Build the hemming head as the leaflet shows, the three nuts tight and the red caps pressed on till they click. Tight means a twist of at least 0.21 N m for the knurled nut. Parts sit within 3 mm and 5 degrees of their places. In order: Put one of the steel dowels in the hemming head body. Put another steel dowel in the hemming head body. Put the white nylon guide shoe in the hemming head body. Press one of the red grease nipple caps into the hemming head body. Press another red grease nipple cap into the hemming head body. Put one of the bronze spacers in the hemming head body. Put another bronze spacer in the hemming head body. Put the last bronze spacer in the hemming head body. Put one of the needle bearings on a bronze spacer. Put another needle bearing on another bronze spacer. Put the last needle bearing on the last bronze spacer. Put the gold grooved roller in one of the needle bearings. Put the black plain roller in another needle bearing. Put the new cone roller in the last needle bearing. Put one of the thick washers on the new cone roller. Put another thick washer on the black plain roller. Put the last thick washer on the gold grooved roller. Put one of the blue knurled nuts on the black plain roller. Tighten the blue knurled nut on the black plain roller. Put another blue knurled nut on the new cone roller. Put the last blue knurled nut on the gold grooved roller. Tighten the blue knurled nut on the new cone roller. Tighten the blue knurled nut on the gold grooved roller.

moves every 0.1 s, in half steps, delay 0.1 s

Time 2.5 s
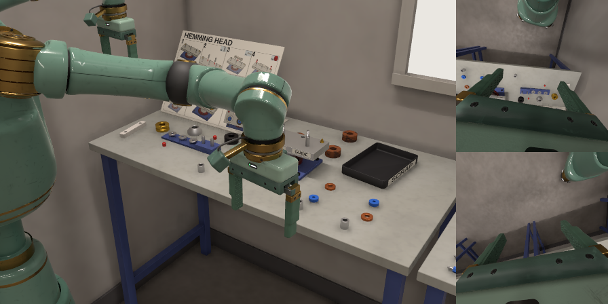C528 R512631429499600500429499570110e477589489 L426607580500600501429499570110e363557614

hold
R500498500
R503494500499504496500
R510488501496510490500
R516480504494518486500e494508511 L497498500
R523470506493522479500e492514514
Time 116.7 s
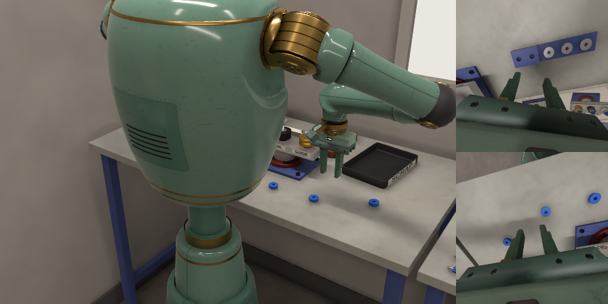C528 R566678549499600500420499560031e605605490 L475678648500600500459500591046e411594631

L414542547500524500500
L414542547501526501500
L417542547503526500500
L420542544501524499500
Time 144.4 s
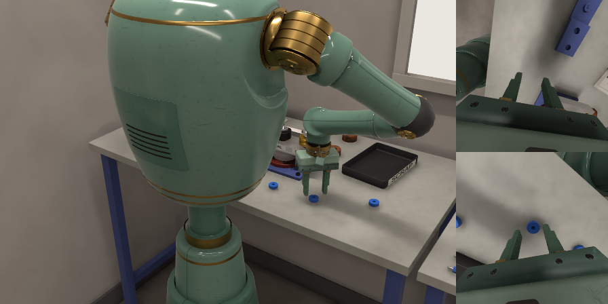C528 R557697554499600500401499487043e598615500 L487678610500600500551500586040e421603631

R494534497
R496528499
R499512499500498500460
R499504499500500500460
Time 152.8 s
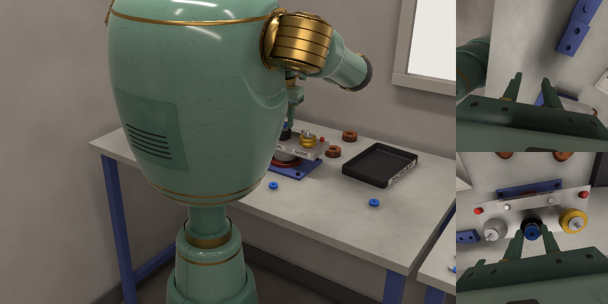C528 R539668609499600500593501464036e576605546 L487678610500600500551500586040e421603631

R501498499500392500500
R500498500500392500500
R500500500501392499500
R499500499501400499464
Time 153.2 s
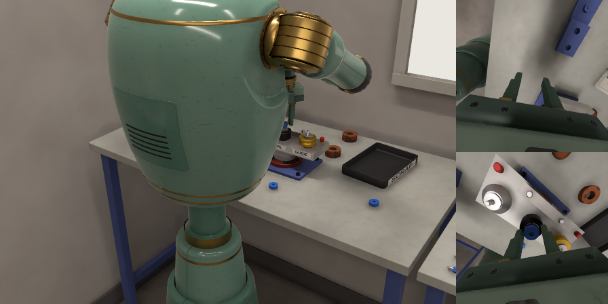C528 R539668609499600500594501534036e575606545 L487678610500600500551500586040e421603631

R500500497500436500500
R501498499500482500500
R501498499500540500500
R501498499500586500500
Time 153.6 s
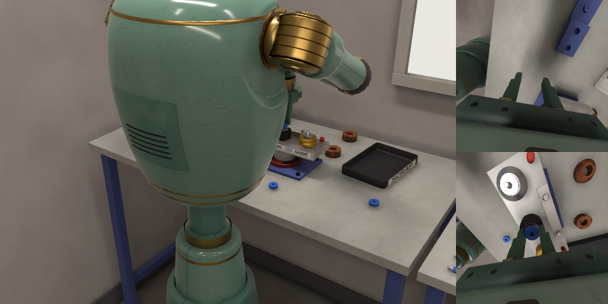C528 R539668609499600501583500556027e575607545 L487678610500600500551500586040e421603631

R501498499500604500500
R500498500500608500500
R500498500500608500500
R500498500500608500500
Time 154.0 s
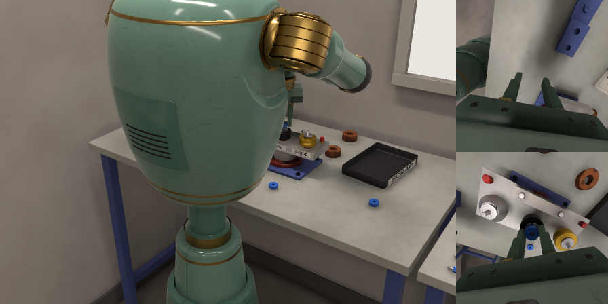C528 R539668609500600500599500490027e575606545 L487678610500600500551500586040e421603631

R501498499501608501500
R501498499501608501500
R501498499500608500500
R500498500500608500500
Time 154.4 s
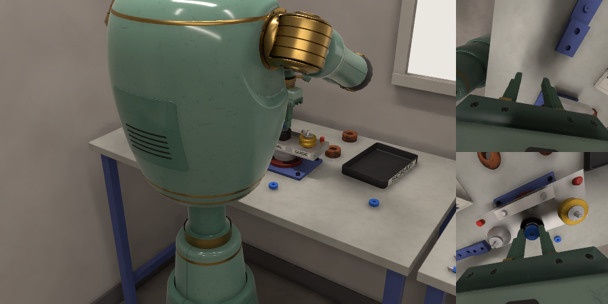C528 R539668609500600501552501415027e576605546 L487678610500600500551500586040e421603631

R500498500500608500500
R500498500500608500500
R500498500501608501500
R500498500501608501500
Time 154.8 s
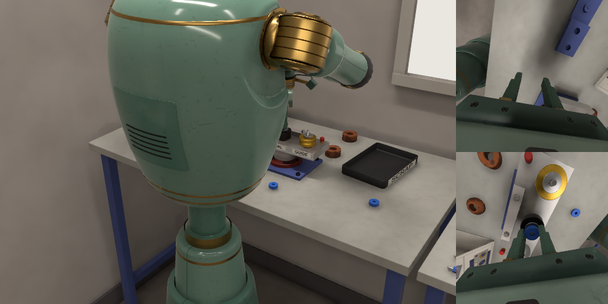C528 R539668609499600500474500403027e576603546 L487678610500600500551500586040e421603631

R500498500500608500500
R500498500500608500500
R500498500501610501500
R500498500501610501500
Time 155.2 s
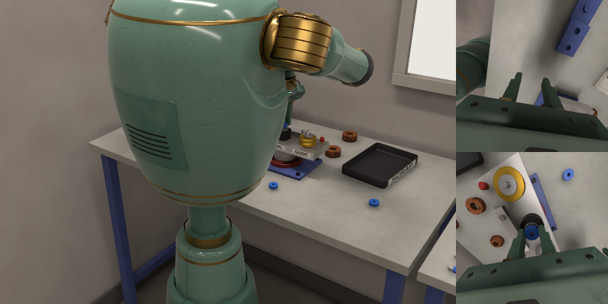C528 R539668609499600500412499453027e577602547 L487678610500600500551500586040e421603631

R500498500500608500500
R500498500500608500500
R500498500500608500500
R501498501500608500500e504484504
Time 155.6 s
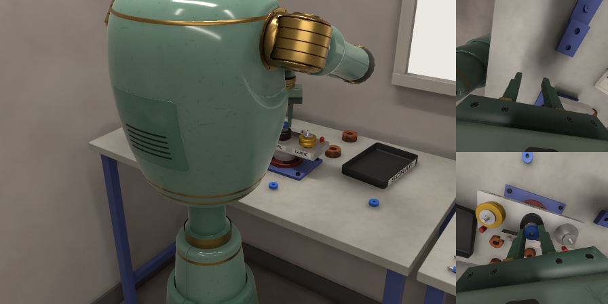C528 R539668609499600500405499532027e577600548 L487678610500600501551500586040e421603631

R501498501500608500500
R501498501500608500500
R503498500501608501500
R503498500501600499500
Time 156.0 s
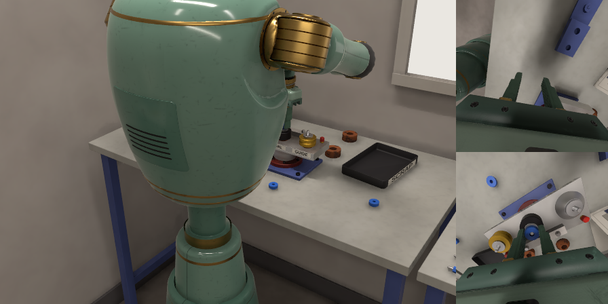C528 R539668609499600500458499591027e578598548 L487678610500600501551500586040e421603631

R503498500501562499500
R501498501500522500500
R500498500500504500500
hold
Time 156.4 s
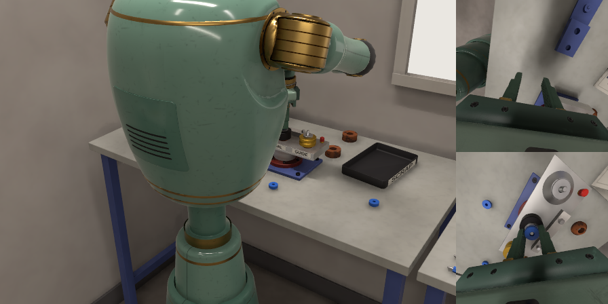C528 R539668609499600500486500599026e578597549 L487678610500600501551500586040e421603631

hold
R501498499500454500514
R501498499500410500509
R500498500500394500500
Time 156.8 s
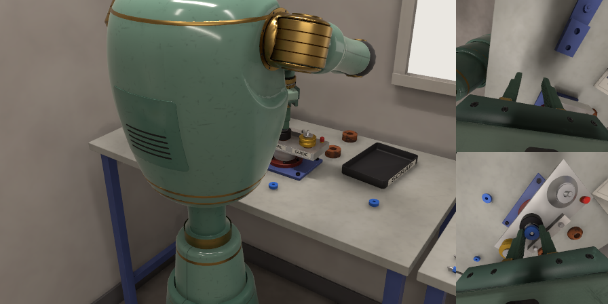C528 R539668609499600500454500589040e578597548 L487678610500600500551500586040e421603631

R499500499500392500500
R500500500500392500500
R500500500501392499500
R499500499501392499500
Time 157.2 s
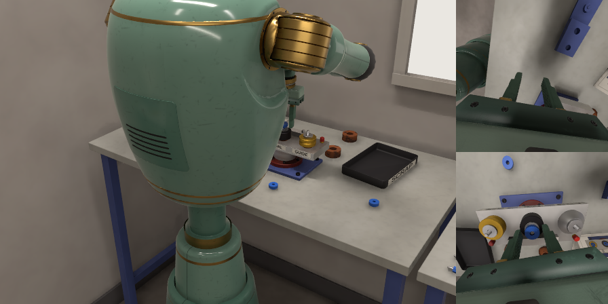C528 R539668609499600501404499528035e577600548 L487678610500600500551500586040e421603631

R499500499500392500500
R500500500500392500500
R500500500499392499500
R500500497499392499500
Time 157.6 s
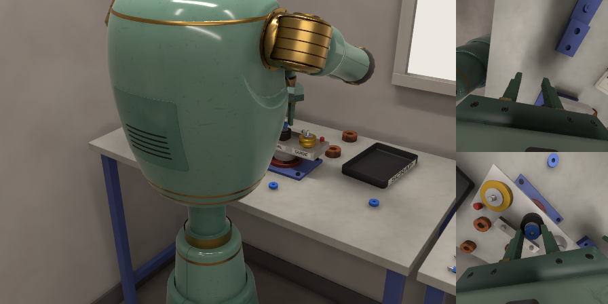C528 R539668609499600500414499449035e577602547 L487678610500600500551500586040e421603631

R499498499500392500500
R500498500501394499500
R500500500501394499500
R499500499500392500500
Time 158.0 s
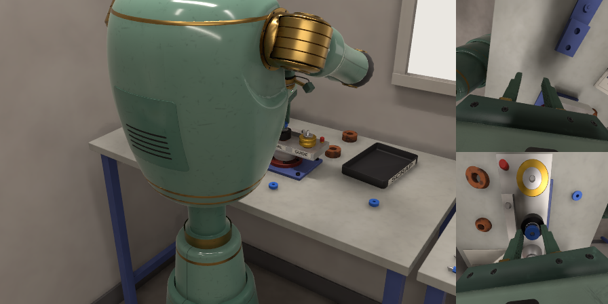C528 R539668609500600501478500403035e576603546 L487678610500600500551500586040e421603631

R499500499500392500500
R500500500500392500500
R501498499500392500500
R500498500500392500500
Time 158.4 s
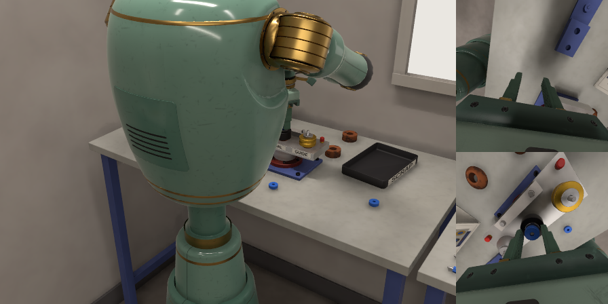C528 R539668609499600500556501417035e576605546 L487678610500600500551500586040e421603631

R500500500501394499500
R499500499501394499500
R500500497500392500500
R500500500500392500500
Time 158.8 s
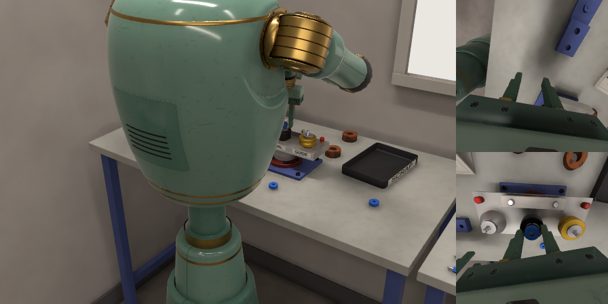C528 R539668609499600500599501483035e576606545 L487678610500600500551500586040e421603631

R500498500500392500500
R499498499500392500500
R499500499500400500464
R500500500500436500500
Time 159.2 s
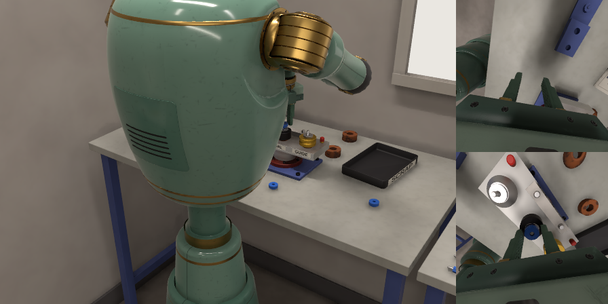C528 R539668609499600500586501552035e575607545 L487678610500600500551500586040e421603631

R500500500500482500500
R500500500500540500500
R500500500500586500500
R500500500500606500500
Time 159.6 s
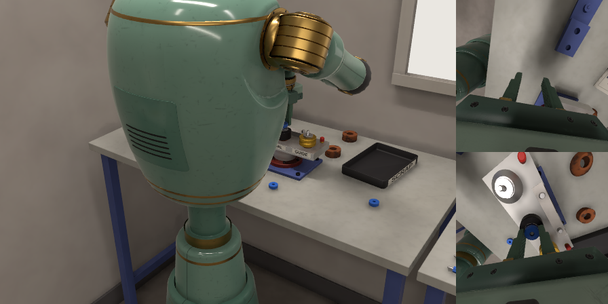C528 R539668609499600500592501540026e575607545 L487678610500600501551500586040e421603631

R500500500500608500500
R500500500500608500500
R500500500500608500500
R500500500500608500500
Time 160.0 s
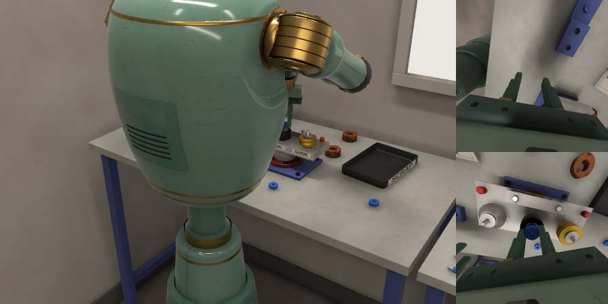C528 R539668609499600500592501460026e575606546 L487678610500600501551500586040e421603631

R500500500500608500500
R500500500500608500500
R500500500500608500500
R500500500501608501500
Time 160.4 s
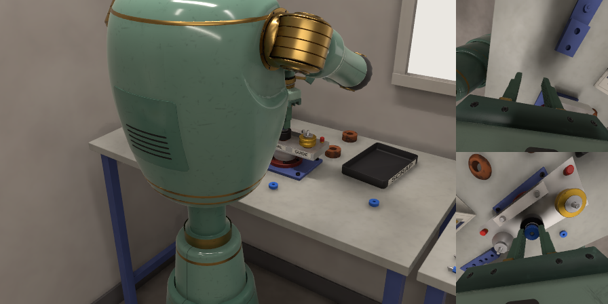C528 R539668609499600500534500406026e576604546 L487678610500600500551500586040e421603631

R501500499503608500500
R501500499500608500500
R501500499500608500500
R500500500500608500500
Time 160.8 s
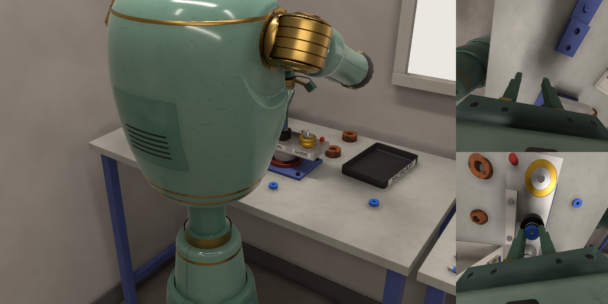C528 R539668609499600501455500411026e577603546 L487678610500600500551500586040e421603631

R500498500500608500500
R500498500500608500500
R501498499500608500500
R501498499500608500500
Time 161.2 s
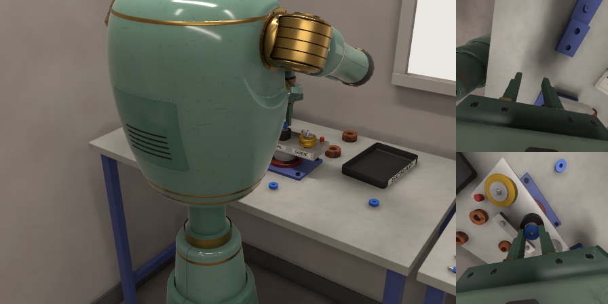C528 R539669609500600501404500472026e577602547 L487678610500600500551500586040e421603631

R501498499500608500500
R501498499500608500500
R500498500501608501500
R500498500501608501500e504484504
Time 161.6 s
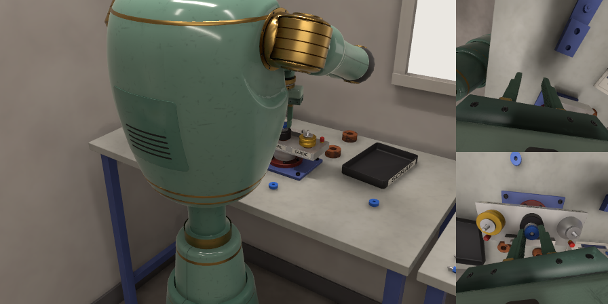C528 R539669609500600500414499551026e577600548 L487678610500600500551500586040e421603631

R500498500501608501500
R501498499500608500500
R501498499500600500500
R501498499501562501500
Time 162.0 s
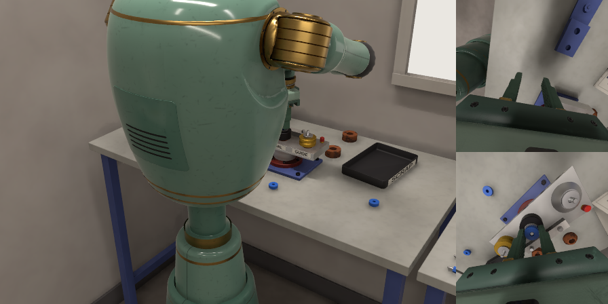C528 R539669609500600500467500595026e577598548 L487678610500600500551500586040e421603631

R500498500500522500500
R500498500500504500500
hold
R501498499500492500515
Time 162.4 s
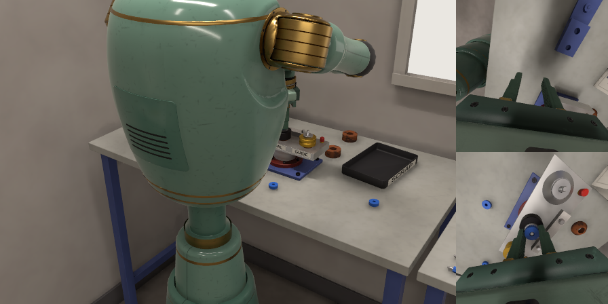C528 R539669609499600500486500599026e578597549 L487678610500600500551500586040e421603631

R501498499500454500510
R500500500500412500500
R499500499500392500500
R499500499501390499500
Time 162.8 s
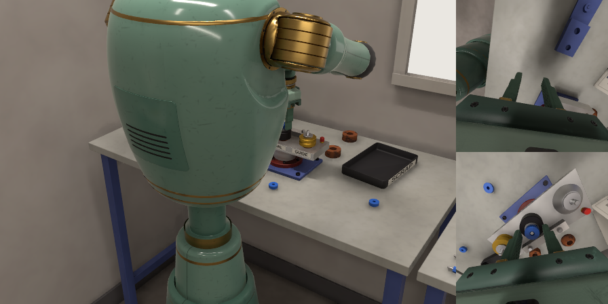C528 R539669609499600500444499583041e578598548 L487678610500600500551500586040e421603631

R500500500501390499500
R500500500500390500500
R500498500499390499500
R499500499499390499500
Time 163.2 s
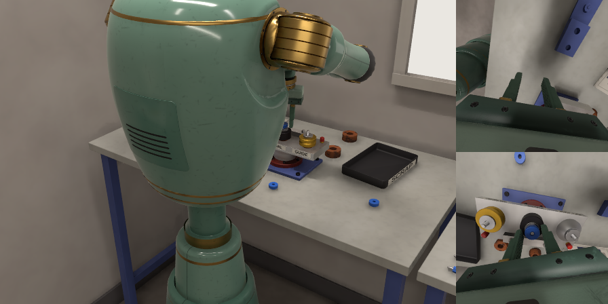C528 R539669609499600500400499505036e577600547 L487678610500600500551500586040e421603631

R499500499500390500500
R500500500500390500500
R500500500500390500500
R499498499500390500500
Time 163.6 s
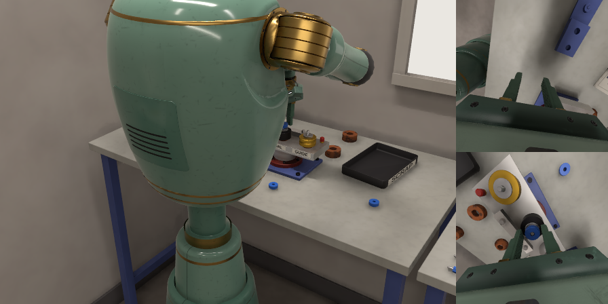C528 R539669609499600500429499429036e576602547 L487678610500600500551500586040e421603631

R499498499501390499500
R501500499501390499500
R501500499500390500500
R500500500500390500500
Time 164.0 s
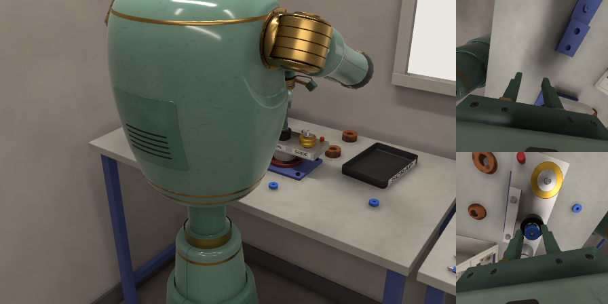C528 R539669609499600500505500400036e576604546 L487678610500600500551500586040e421603631

R497500500500390500500
R499498499501390499500
R500498500501390499500
R501500499500390500500
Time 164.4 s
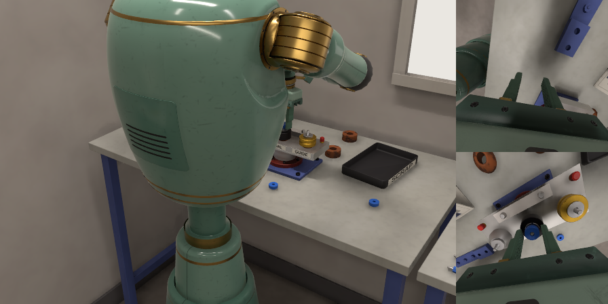C528 R539669609499600501577501436036e576605546 L487678610500600500551500586040e421603631

R499500499500390500500
R500500500500390500500
R500498500500390500500
R499498499500396500464
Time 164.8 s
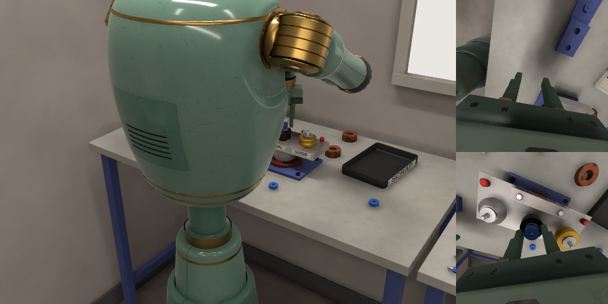C528 R539669609499600500599501514036e575606545 L487678610500600500551500586040e421603631

R499500499501434499500
R500500500501482499500
R500500500500540500500
R501500499500588500500
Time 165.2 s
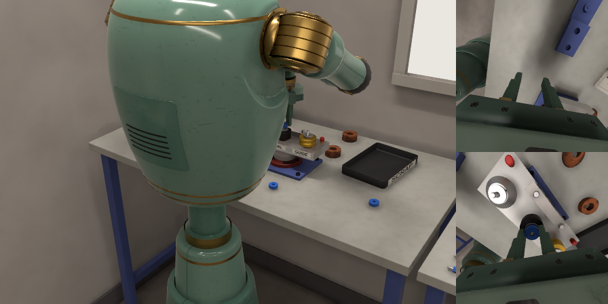C528 R539668609499600500595501530026e575606545 L487678610500600501551500586040e421603631

R501500499500608500500
R500500500500610500500
R500500500500610500500
R500500500500612500500
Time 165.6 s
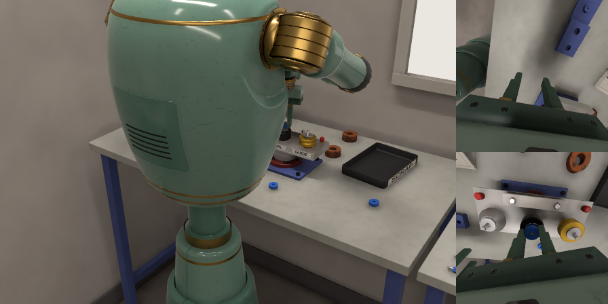C528 R539669609499600500587501451026e575605546 L487678610500600501551500586040e421603631

R500500500500612500500
R500500500501610501500
R501500499501610501500
R501500499500610500500
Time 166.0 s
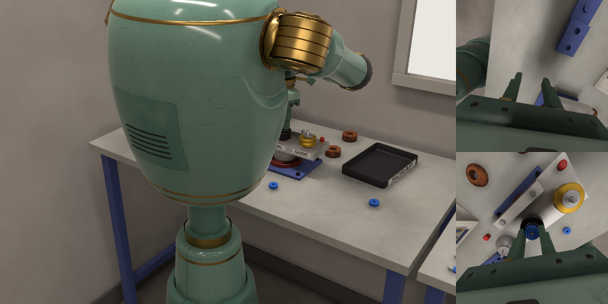C528 R539669609499600500522501402026e576604546 L487678610500600500551500586040e421603631

R500500500500610500500
R500500500500612500500
R500500500500612500500
R500500500500610500500
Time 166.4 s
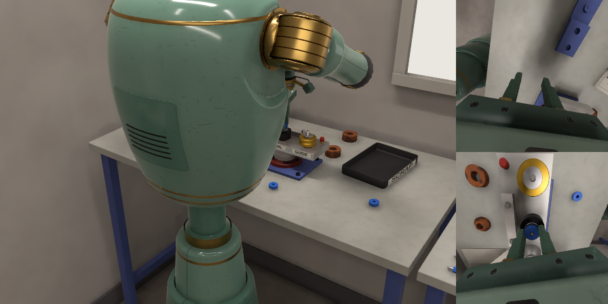C528 R539669609499600500442500419026e576603546 L487678610500600501551500586040e421603631

R500500500500610500500
R501500499500610500500
R501500499500612500500
R500500500500612500500
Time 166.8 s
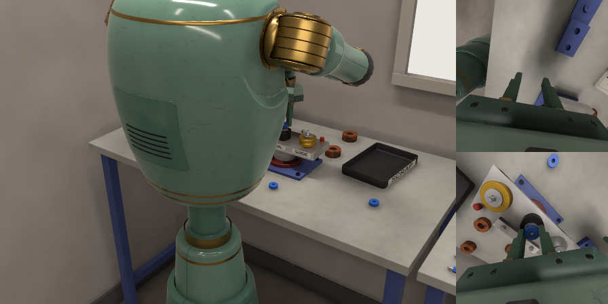C528 R539669609500600500403500478026e577602547 L487678610500600500551500586040e421603631

R500500500501610501500
R500500500501610501500e504486504
R501500499500610500500
R501500499500612500500
